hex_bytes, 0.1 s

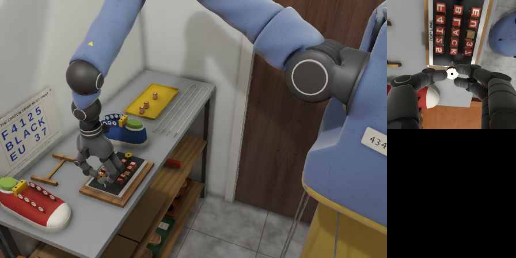R -273 769 754, 0 100 0, 94 0 -34, 14, tips 0 -20 159, 15 18 161, -15 16 160. Base. Camera 1670, 1 60 80, 100 -2 0

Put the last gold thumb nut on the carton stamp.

802801815800800800FFB800800800800800800800800800800800800
